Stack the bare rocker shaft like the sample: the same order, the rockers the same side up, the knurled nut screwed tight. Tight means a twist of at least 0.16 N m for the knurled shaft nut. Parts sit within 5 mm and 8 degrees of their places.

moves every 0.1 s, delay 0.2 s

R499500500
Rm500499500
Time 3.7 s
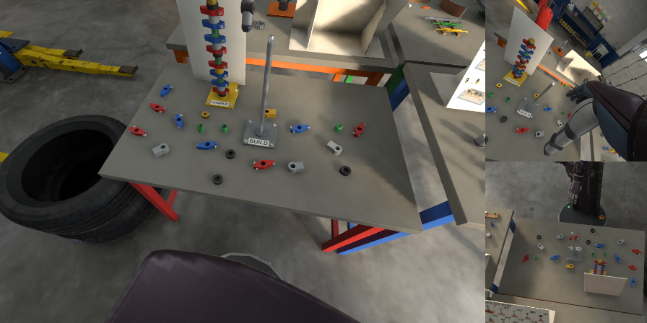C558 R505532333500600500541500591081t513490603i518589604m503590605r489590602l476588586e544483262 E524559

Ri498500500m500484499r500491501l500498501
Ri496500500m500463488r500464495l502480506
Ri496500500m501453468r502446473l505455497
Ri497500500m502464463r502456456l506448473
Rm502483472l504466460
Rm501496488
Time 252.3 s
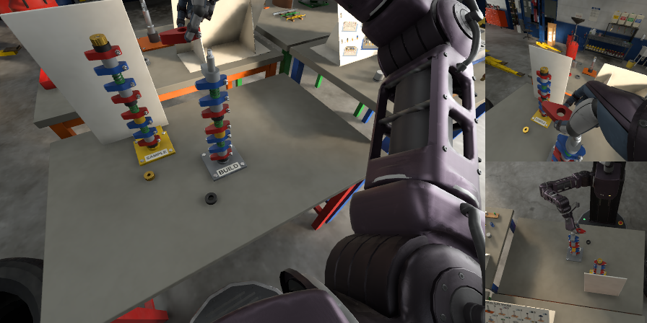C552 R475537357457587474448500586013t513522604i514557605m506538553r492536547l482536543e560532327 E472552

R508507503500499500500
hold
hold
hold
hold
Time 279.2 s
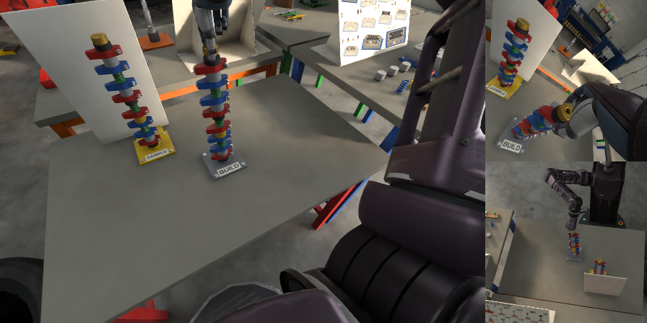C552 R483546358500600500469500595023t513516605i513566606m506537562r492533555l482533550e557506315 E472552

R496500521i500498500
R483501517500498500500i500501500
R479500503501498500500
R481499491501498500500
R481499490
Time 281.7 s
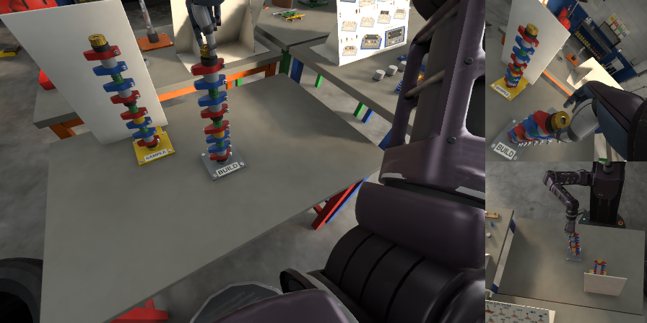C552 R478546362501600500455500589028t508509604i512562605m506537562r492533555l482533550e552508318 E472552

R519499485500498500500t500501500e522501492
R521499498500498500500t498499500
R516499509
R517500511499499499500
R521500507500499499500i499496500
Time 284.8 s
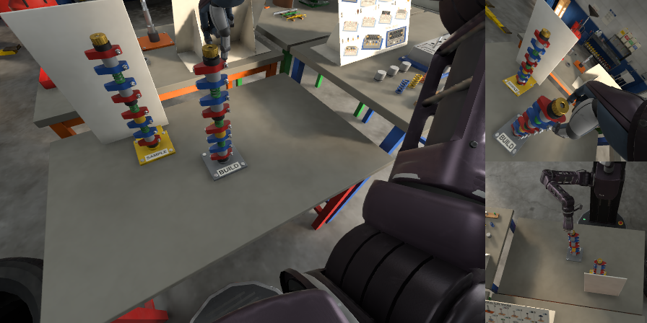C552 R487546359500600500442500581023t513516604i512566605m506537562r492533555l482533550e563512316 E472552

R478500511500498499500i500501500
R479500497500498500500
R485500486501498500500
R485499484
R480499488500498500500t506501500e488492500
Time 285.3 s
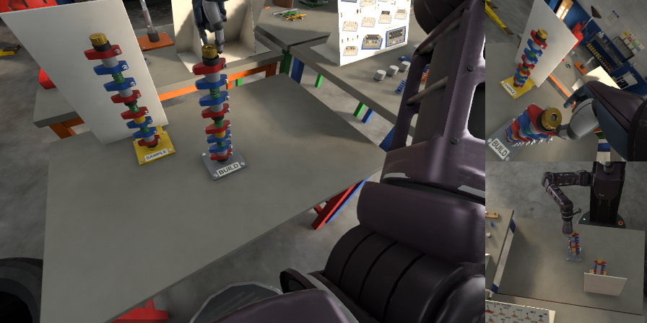C552 R482546364501600499439501579022t509515604i512562605m506537562r492533555l482533550e558512319 E472552

R482500484500498500500t507504500
R491500478t507508500
R509500480500498501500
R522499488500498501500t500501500
R521499503500498500500t498499500
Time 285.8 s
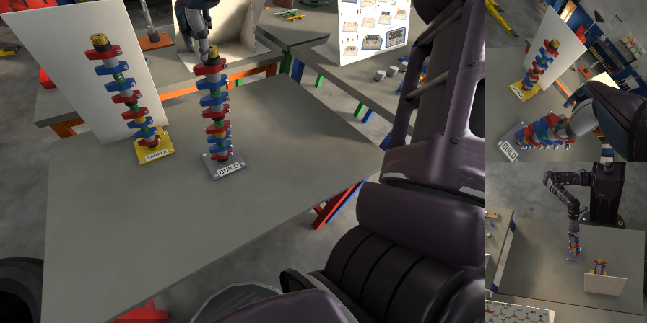C552 R477546356501600500437500577021t514516604i512562605m506537562r492533555l482533550e556509318 E472552

R513499513500498500500
R513500514i499498500
R519500511500499500500i499496500
R516500514500498499500i499495500
R505499520i500493500e495502504
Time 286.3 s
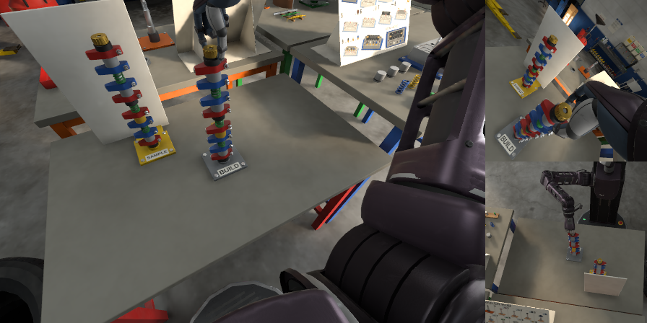C552 R485546359500600500434500575023t513516604i513567605m506537562r492533555l482533550e563513317 E472552

R487499518500498499500i500498500e483496506
R476500508i500501500
R479500494500498500500
R487499484
R487499484501498501500
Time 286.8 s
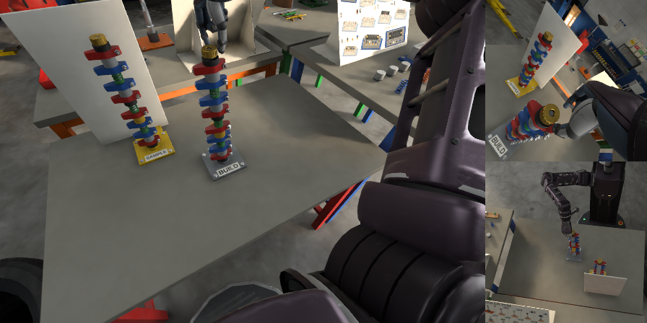C552 R482546365501600500432501573022t512516604i512562605m506537562r492533555l482533550e559513319 E472552

R481499486501498500500t506502500
R484499482500498500500t507504500
R493499477500498500500t508509500
R511499481
R522499490500498501500t499501500e523505492
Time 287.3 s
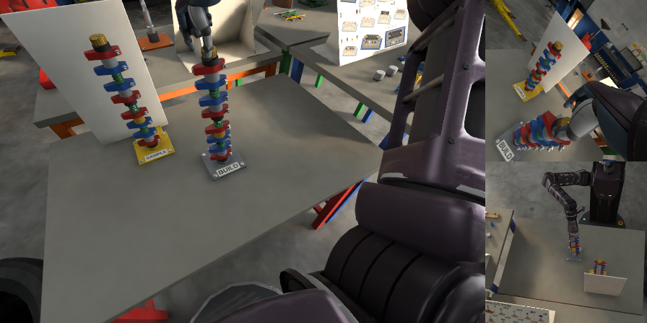C552 R476546358501600500429500571024t513514604i512563605m506537562r492533555l482533550e556512320 E472552

R520500504
R512500514499498500500
R512500516500498499500
R518500513i499496499
R514500516500499500500i499495499
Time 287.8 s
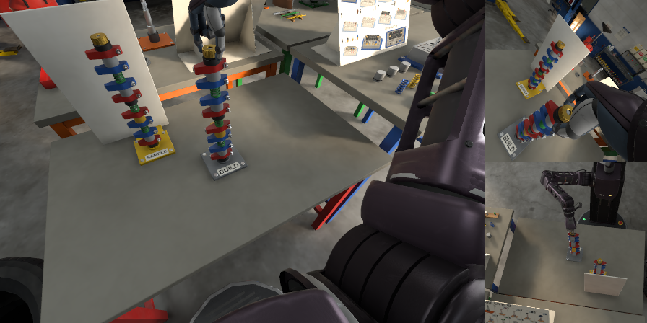C552 R483546358500600500427500568023t513517604i513566606m506537562r492533555l482533550e563513318 E472552

R502499520500498500500i500493499
R484499516i500498500
R475500506500498499500i500500501
R480500492e488492501
R489499483501498500500i500501500
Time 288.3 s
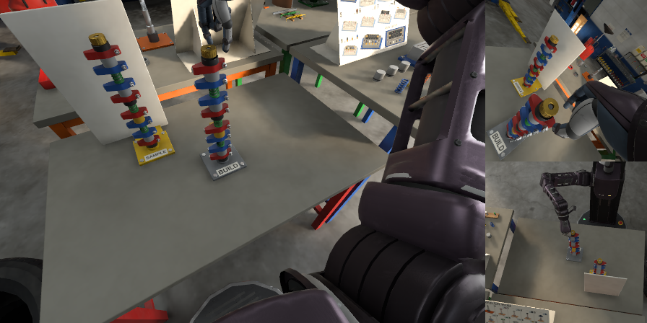C552 R484546366500600500425500566020t513516604i512561605m506537562r492533555l482533550e561516320 E472552

R488499482
R483499483500498501500t507500501
R485499480500498500500t508503500
R495500475500498500500t512508500
R512500481500498500500t506507500
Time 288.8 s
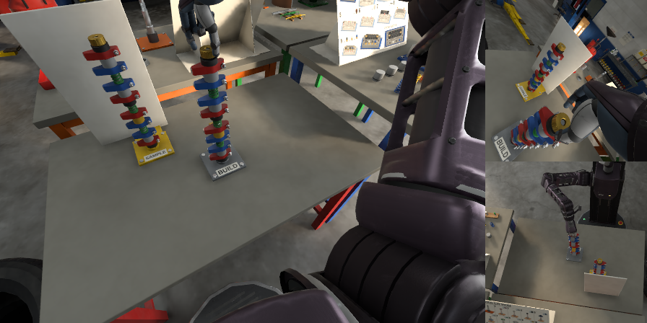C552 R477546360500600500423500564028t508509604i512562605m506537562r492533555l482533550e556513320 E472552

R524499493t500502500
R520499508499498500500t497500500
R508500515t497499500
R499500517500499499500
R498501515501499500500i498501500e494498502
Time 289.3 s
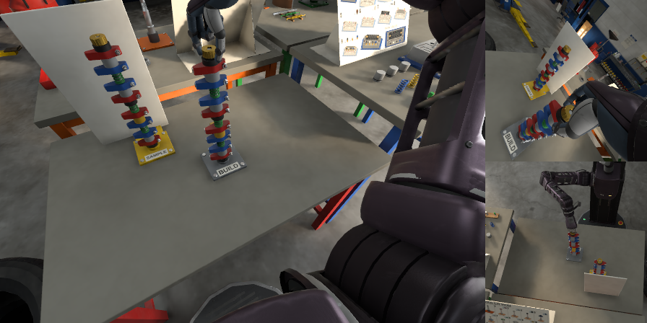C552 R483546356500600500420500561021t514517604i514563605m506537562r492533555l482533550e563515319 E472552

R498501509i498500500
hold
hold
hold
hold
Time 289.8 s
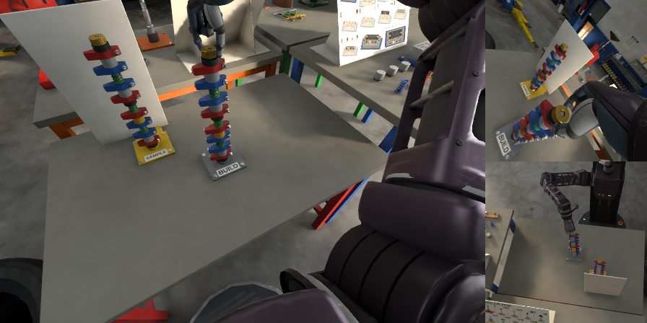C552 R482546360500600500420500559021t513516604i512563605m506537562r492533555l482533550e561515319 E472552

Rt500505500i501495500
hold
Ri500495500
Rt500499500
Rt501512497i501488497m500500499r500501499l501500499
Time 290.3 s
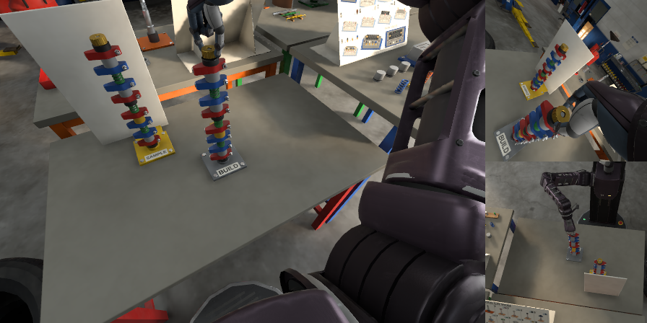C552 R482546360500600500420500560017t513519605i513559606m506537562r492533555l482533550e561515319 E472552

Rt502524492i504477492m500500497r500500498l501500498
Rt503533487i505470486r500500497
Ri505471487m500500497l500500498
R499499498500501500500i504470486m500500497r500500498l500500498
R499499498500503500500t504531487r500500498
R499499498500506500500m500500497r500500498l501500498
R499499498500509500500r500500498
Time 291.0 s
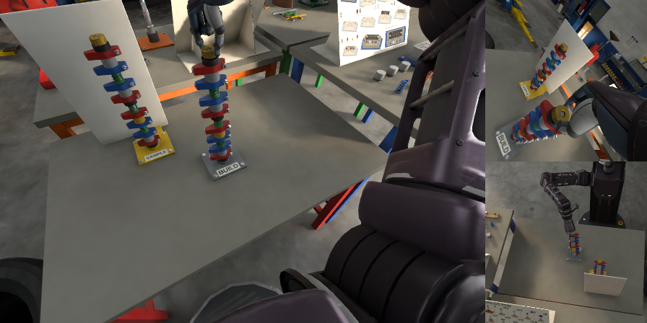C552 R482546360500600500420500560013t512522604i513556605m506537558r492533552l482533547e561515319 E472552

R499499498500513500500
R499499499500516500500m500500498r500500498l500500498
R499499499500518500500t506527490i504474489m500500498
R499499499500518500500t508529489i504472488r500501498
R499499499500518500500t510531487i504471487m500501498l500501499
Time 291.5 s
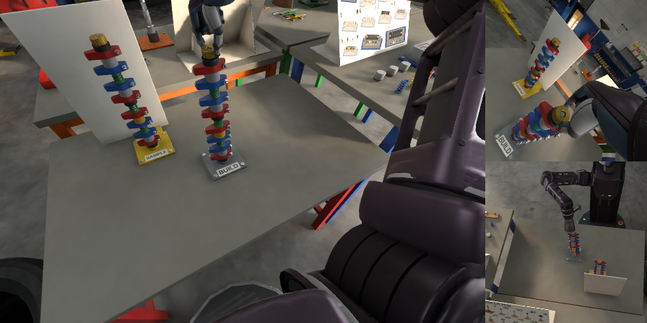C552 R482546360500600500431500573012t509522604i513556605m506537555r492533550l482533545e560513318 E472552

R499499499500518499500t511531487
R499499499500518499500t513531487r500501499e490487494
R499499498500519500500
R499499498501516500500t515531487i503473487l500501499
R499499498501512500500
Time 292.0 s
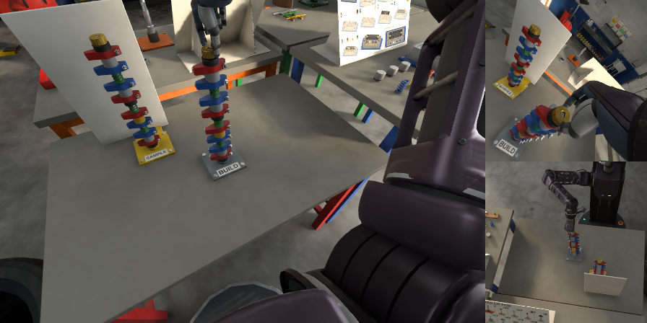C552 R482546360500600500456500590012t505522603i515555605m506538552r492534548l482534543e556508316 E472552

R499499498500508499500t517531487r499501500
R499499498500507499500
R499499499500506499500t517532486
R500499499500506500500
R499499498500500500500
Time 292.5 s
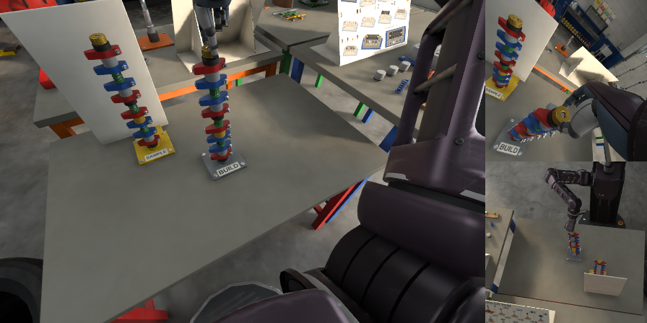C552 R482546360500600500474500596012t506522604i515555605m506538552r491535547l482535543e553504315 E472552

Rt518532485r500501499
hold
hold
hold
R499499499t513528489i502476490
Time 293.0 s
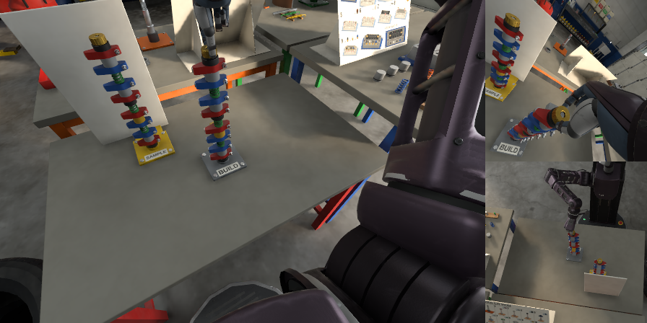C552 R482546360500600500475500597012t510522604i515555605m506538552r491536547l482535542e553504315 E472552

R499498499t506512497i500489497
R499497499t499499500i501500500
R500495499t500498499i503503500
R500488498t500496500i501504500
R500480497t501486499i500515500m500499504r500499503l500499503
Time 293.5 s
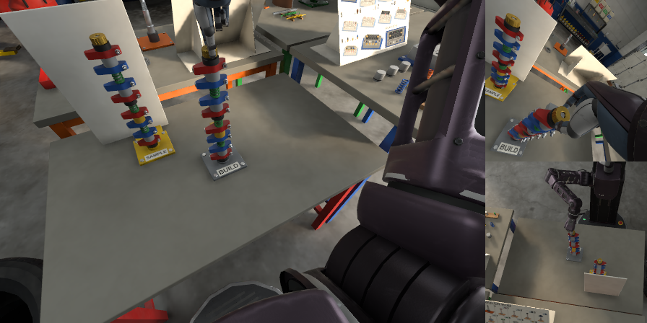C552 R482546360500600500475500597014t510520604i514556605m506538552r491536547l482535542e553504315 E472552

R501472488499500503500t502481500i499520500m500499505l500499502
R503468477498500507500t502486500i498514500m499500506r500498506l501498505
R507469463497500512500t501494501m499500505r500500504l500499502e526495483
R510474452496500516500m500500505r500500503l501498503e534499481
R511481445496500518500m500499504r500500502l501499502
